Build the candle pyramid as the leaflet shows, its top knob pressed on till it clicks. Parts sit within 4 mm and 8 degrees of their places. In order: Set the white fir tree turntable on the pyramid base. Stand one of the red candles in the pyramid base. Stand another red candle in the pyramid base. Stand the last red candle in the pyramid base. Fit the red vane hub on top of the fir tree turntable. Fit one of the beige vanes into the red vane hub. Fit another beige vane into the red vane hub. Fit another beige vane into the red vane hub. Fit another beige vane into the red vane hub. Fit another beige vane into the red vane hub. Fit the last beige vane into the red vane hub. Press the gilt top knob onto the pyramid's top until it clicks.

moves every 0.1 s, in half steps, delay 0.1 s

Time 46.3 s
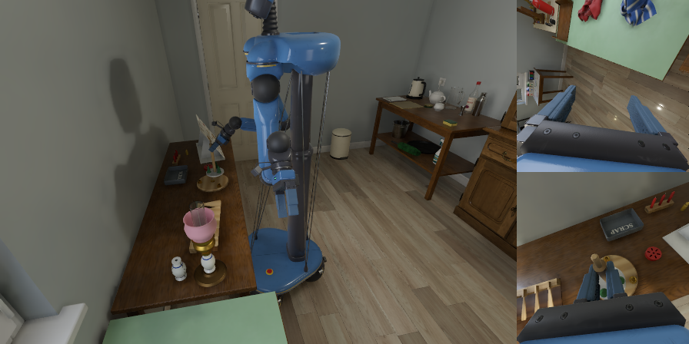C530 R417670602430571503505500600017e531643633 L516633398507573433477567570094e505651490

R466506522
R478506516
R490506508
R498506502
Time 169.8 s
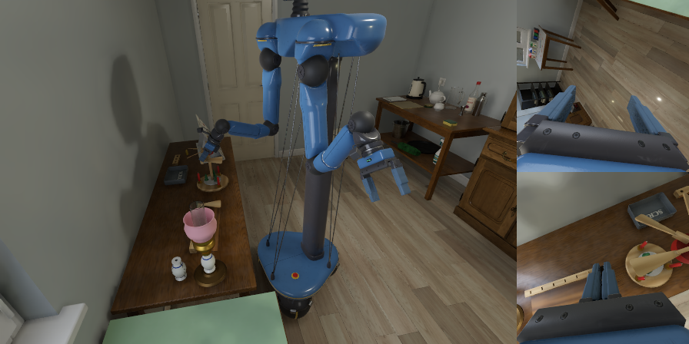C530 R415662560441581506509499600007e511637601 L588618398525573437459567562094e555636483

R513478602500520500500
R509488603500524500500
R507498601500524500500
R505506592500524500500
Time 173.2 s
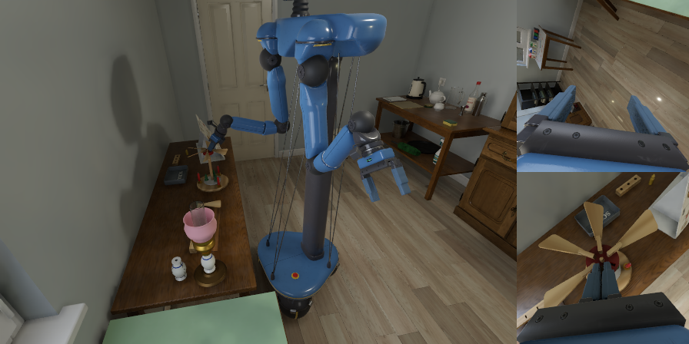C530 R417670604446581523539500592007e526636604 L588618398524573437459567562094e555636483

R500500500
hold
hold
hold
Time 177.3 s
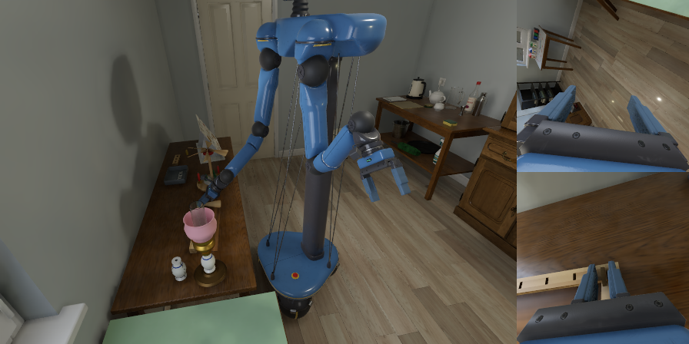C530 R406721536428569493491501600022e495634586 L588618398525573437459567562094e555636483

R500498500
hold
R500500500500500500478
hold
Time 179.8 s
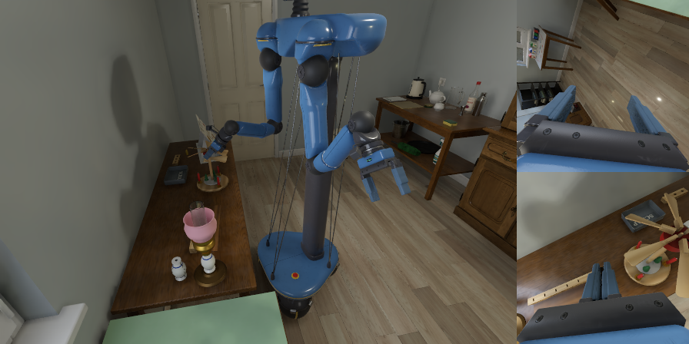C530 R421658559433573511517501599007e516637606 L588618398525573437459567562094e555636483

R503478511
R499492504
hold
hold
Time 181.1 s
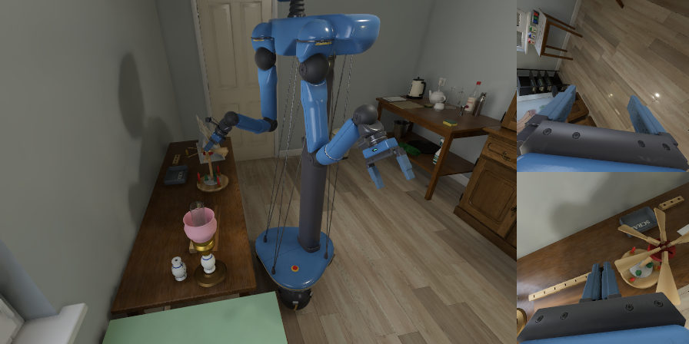C530 R420652565433574506510500600007e507637618 L602618419531574440453567558094e559635501

B491449546
B491449547
B491449546
B492451544
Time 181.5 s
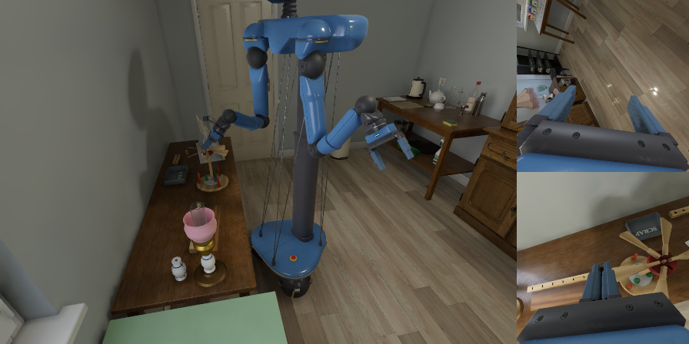C530 R416652570433574497496500600007e495637634 L617618450539574445445567550094e563636525

B492454542
B492458538
B493464533
B494471527
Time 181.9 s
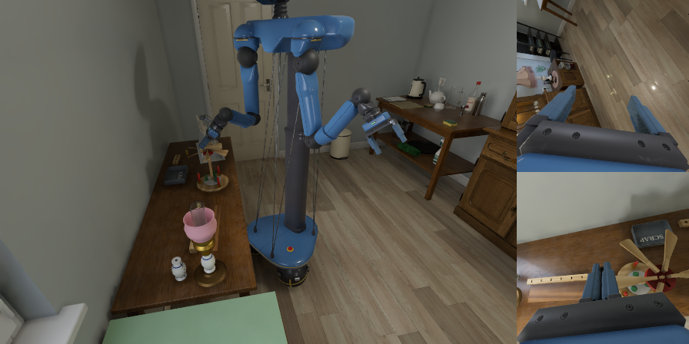C530 R411652573434574488483501599007e482637647 L625618481546573450439567543094e563636548

B495478521
B497485514
B499493506
B498497504
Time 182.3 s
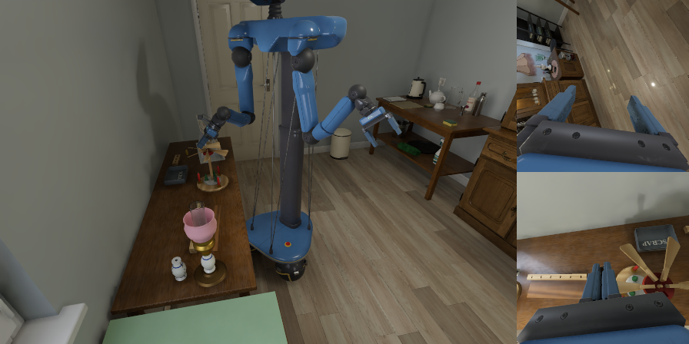C530 R409652575435574484476501597007e474637653 L629618497549573453437567539094e562636560

B494494508
B489487515
B484479522
B480474529
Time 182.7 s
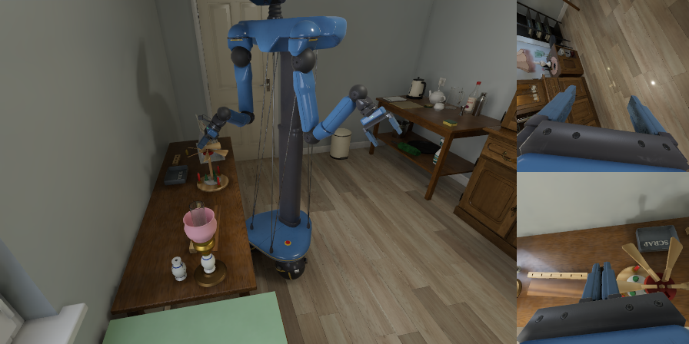C530 R410652573435574483474500597007e473637656 L632619501550574455436567538094e563636564

B477469534
B475465538
B473462542
B472461544
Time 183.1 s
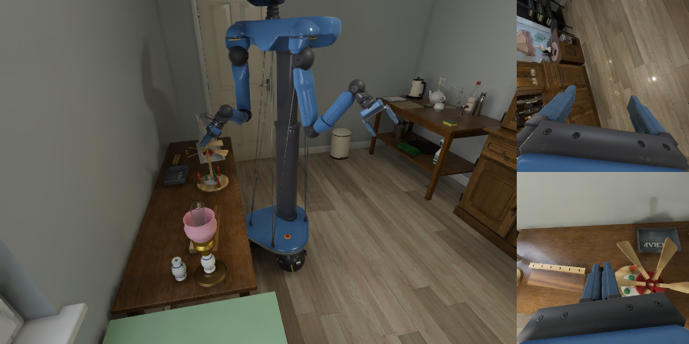C530 R413652580437574476464501593007e468637666 L641618531555573460432567530094e566635585

B471460545
B471460546
B471460545
B472462543
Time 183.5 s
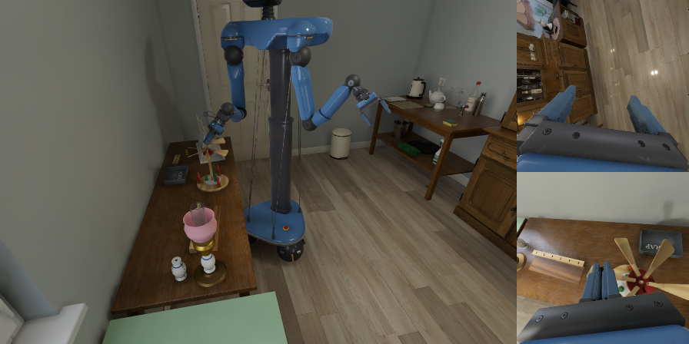C530 R416652586441574467452500588007e458637679 L649618569560574468429567521094e568636612

B474465539
B477469536
B480474531
B484479525
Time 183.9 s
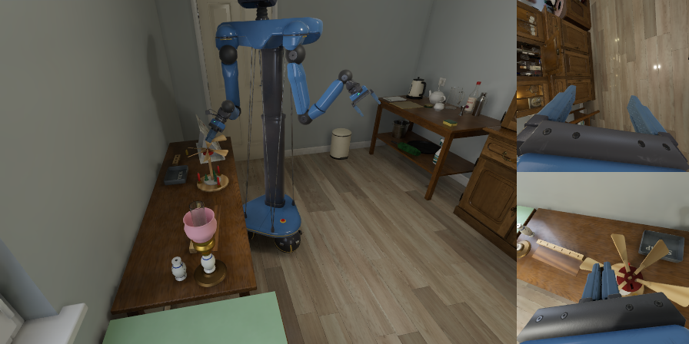C530 R418652593446574460441501581007e449637690 L651618605563573475427567512094e565636637

B488484518
B492490511
hold
hold
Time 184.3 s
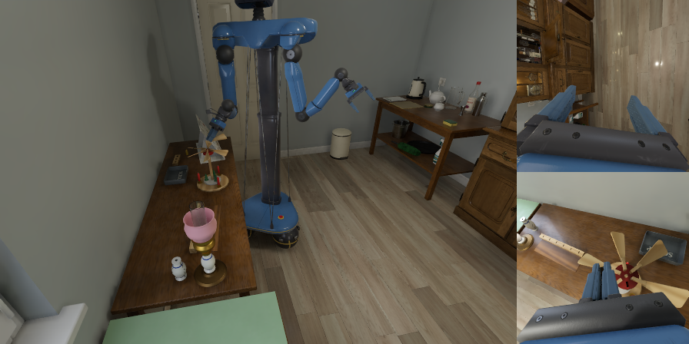C530 R419652596448574457437501577007e443637695 L650618621565573479426567507094e563636649

hold
hold
hold
hold
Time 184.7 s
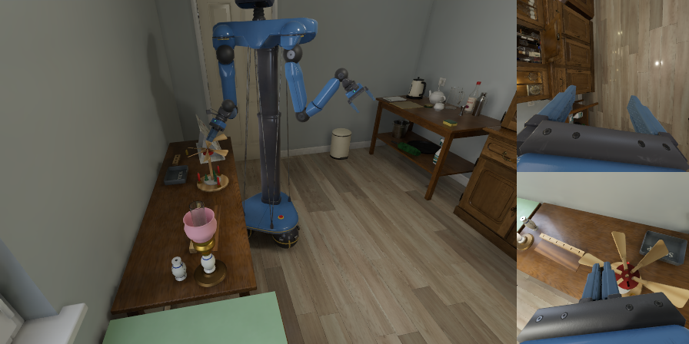C530 R419652595448574457437500577007e444637695 L651618620565574479426567508094e563636649

hold
hold
hold
hold
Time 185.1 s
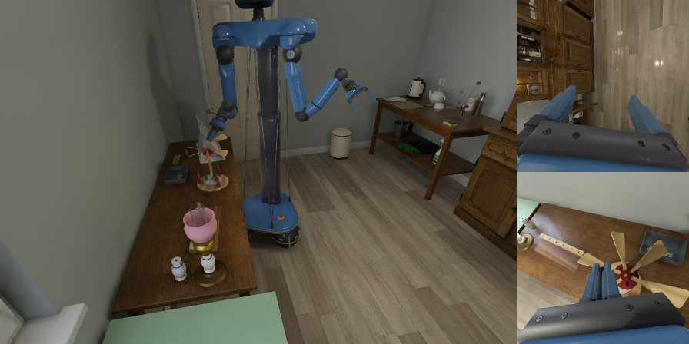C530 R419652596448574457437501577007e443637695 L651618621565573479426567507094e563636649

R504516514
R505534531502502499500
R502538532502504499500
R498532525500504500500
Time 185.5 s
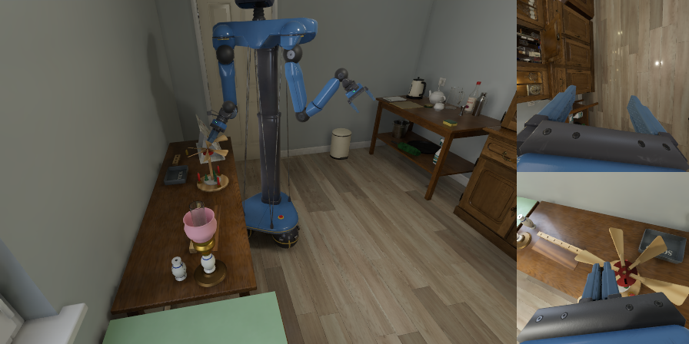C530 R420656598448574458437500578007e443637699 L651618620565574479426567508094e563636649

R500520513
hold
hold
hold
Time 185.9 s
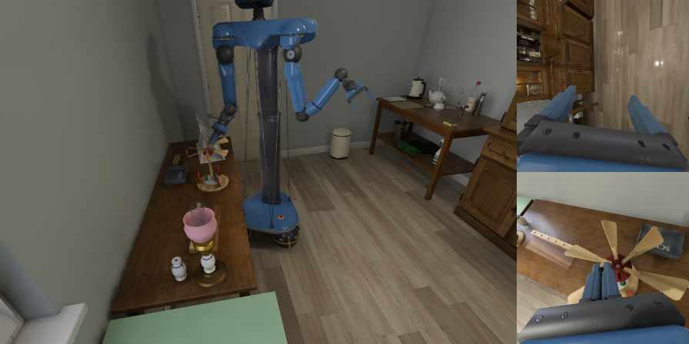C530 R419660602447574459439500579007e443636703 L651618621565573479426567507094e563635649

R498502505
R493504514
R489506525
R486508533500502500500
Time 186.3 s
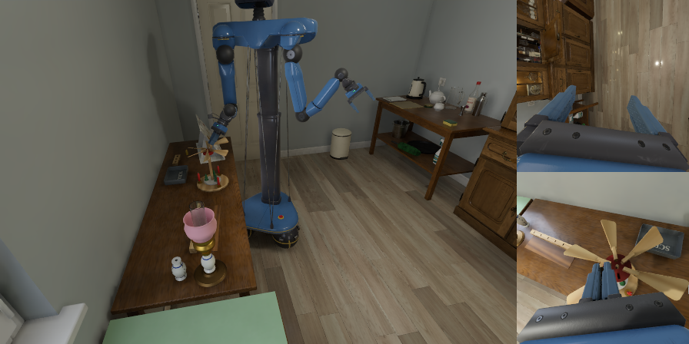C530 R419661603447574459438500579007e443636704 L651618621565573479426567507094e563636649

R489508529
R493508519
R495508509
R499508503
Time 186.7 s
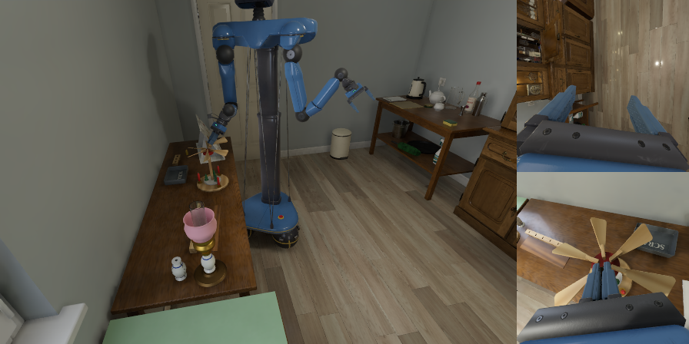C530 R417663609447574459439500579007e442635711 L651618621565573479426567507094e563636649

R500508500
R500508500
R500508500
R500508500
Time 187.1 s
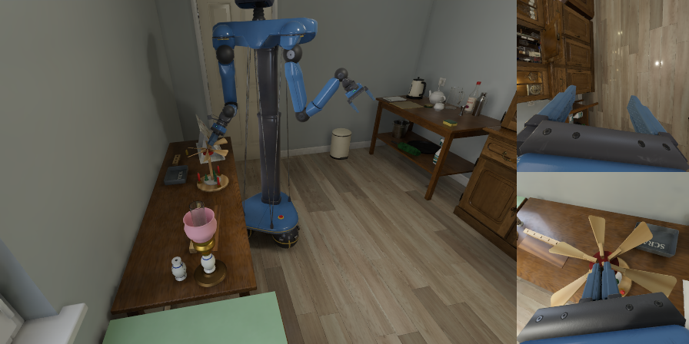C530 R416664609447574459439500579007e443635711 L651618621565573479426567507094e563636649

R500510500
R500512500
R500514500
R501514502
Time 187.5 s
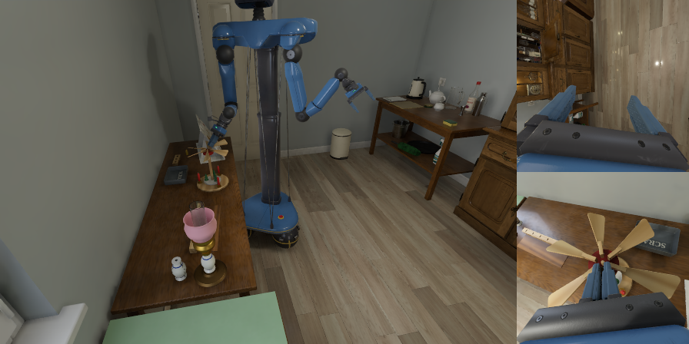C530 R416667609447574459439500579007e442635712 L651618621565573479426567507094e563636649

R501512502
R500510500
hold
hold
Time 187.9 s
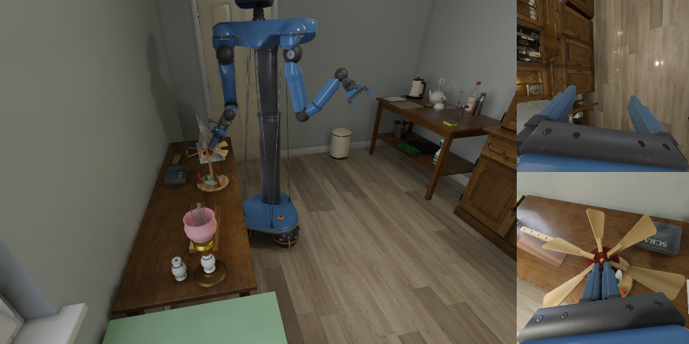C530 R416670609447574459439500579007e442635712 L651618621565573479426567507094e563636649

hold
R500502500499500498510
R500502500499500498508
hold
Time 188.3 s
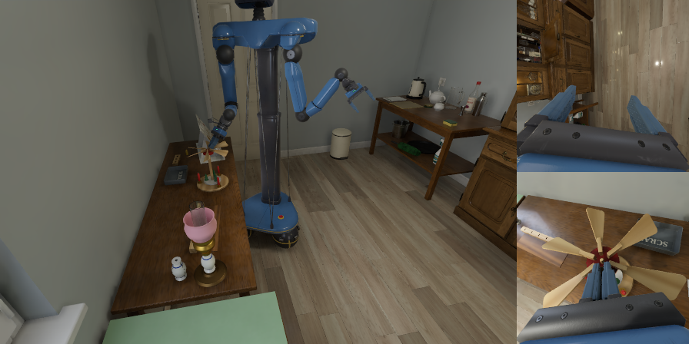C530 R416670609447574459439501579008e442635712 L651618621565573479426567507094e563635649

hold
R500496500
R503478503
R505458511500502500527
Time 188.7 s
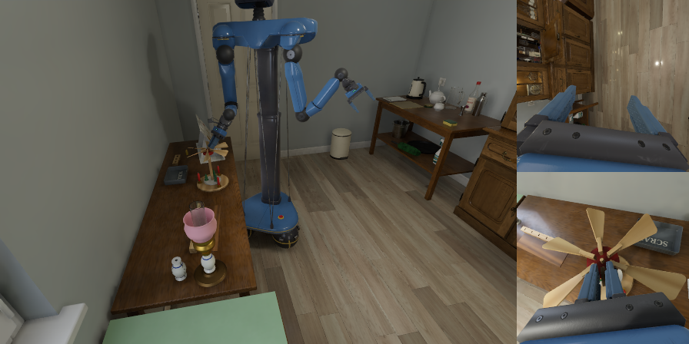C530 R417669609447574459439501579015e442635712 L651618621565573479426567507094e563636649

R489448525502512499500
R466450537502522499500
R448466546502530499500
R437482551502536499500
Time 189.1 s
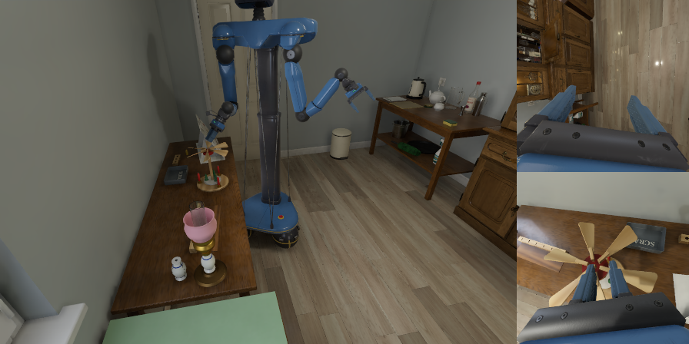C530 R412659615444575466448500586033e443634713 L651618621565573479426567507094e563636649

R435490550502538499500
R436496547504538498500
R437502549503538497500
R438506548503538497500
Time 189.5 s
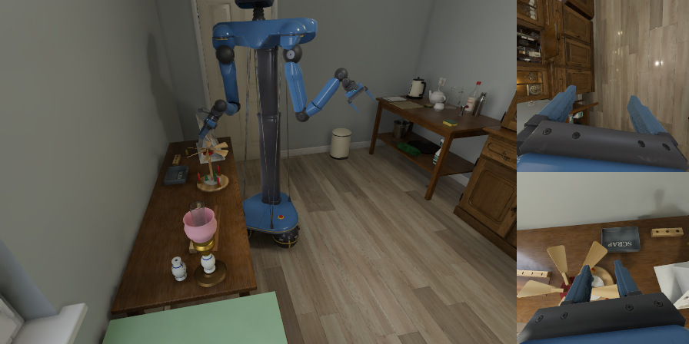C530 R398657626438577484475499597042e447635711 L651618621565573479426567507094e563636649

R440510547504538498500
R443514548502538499500
R443518548501536497500
R443522548503536497500
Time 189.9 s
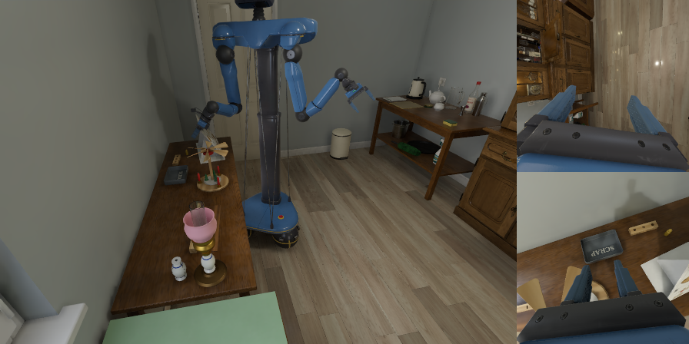C530 R385660637438578503503498600042e450636707 L651618621565573479426567507094e563636649

R445524547503538497500
R447526548501538497500
R449528547501538497500
R450530549501538497500
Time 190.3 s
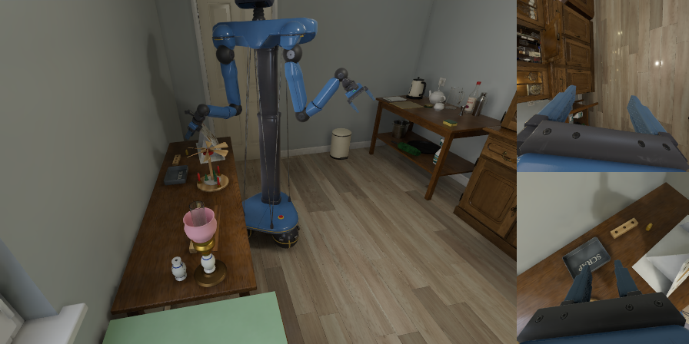C530 R373665648444580521531497595042e451637700 L651618621565573479426567507094e563635649

R452532548499536498500
R453534550499536498500
R455536551499538498500
R457536550499538498500
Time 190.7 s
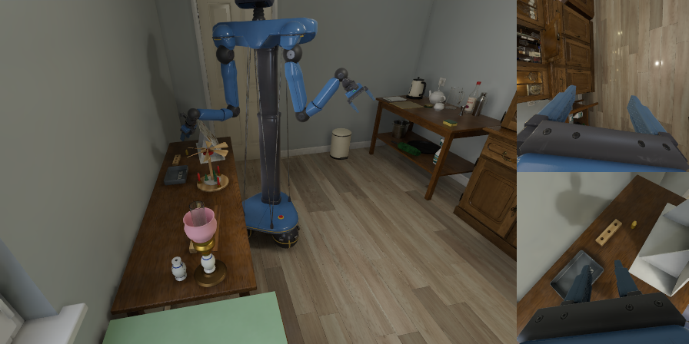C530 R362673659454581535556496583042e447637693 L651618621565573479426567507094e563636649

R460536551500536500500
R462536552500536500500
R466538555497536499500
R467538557497538499500
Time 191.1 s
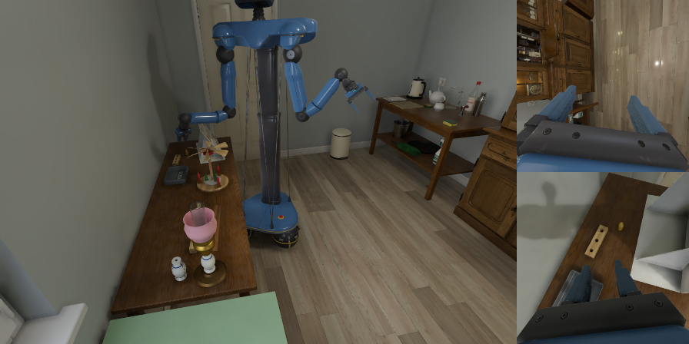C530 R354681670466582546577496563042e441637688 L651618621565574479426567507094e563636649

R469538558498538501500
R472536559498536501500
R475536562498536501500
R478536563496536502500
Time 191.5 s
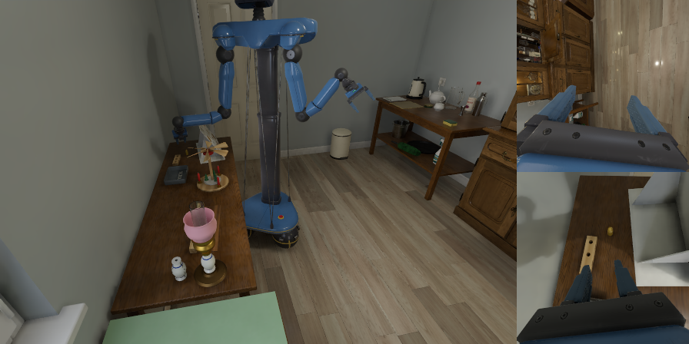C530 R347689684481583552592497539042e433637685 L651618621565573479426567507094e563636649

R480538566497536503500
R481538570499536503500
R484538571498538501500
R486540575496536502500
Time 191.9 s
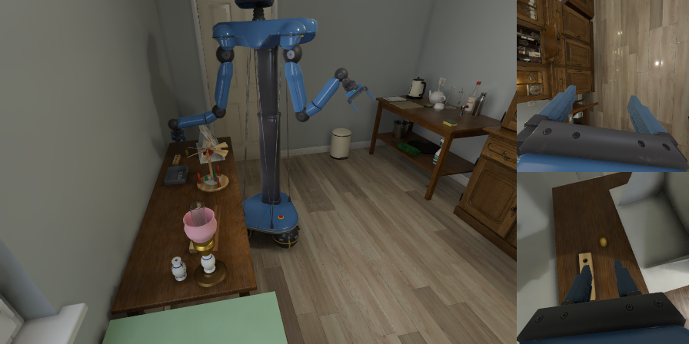C530 R343698699495584554599499512042e424635685 L651618621565574479426567507094e563636649

R488542576498534501500
R493542571499532503500
R496536553499522503500
R500526533498512501500
